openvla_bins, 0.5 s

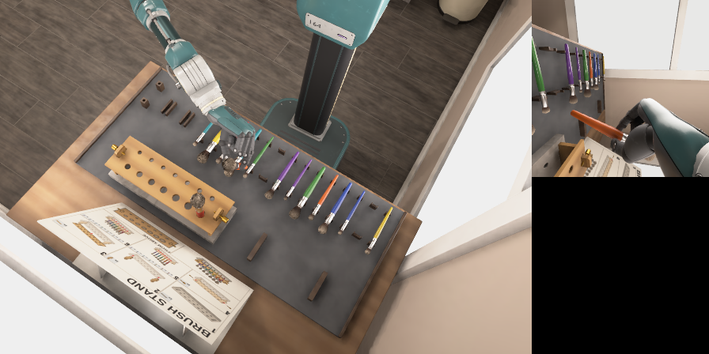R -68 -30 980, -7 96 27, 98 12 -17, 6, tips 15 32 124, 16 60 125, 7 45 62, -10 43 55, -22 42 51. Base. Camera 1083, 6 -38 -92

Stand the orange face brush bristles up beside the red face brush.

60 129 106 68 104 123 0 128 128 128 128 128 128 128 128 128 128 128 128 128 128 128 128 128 128
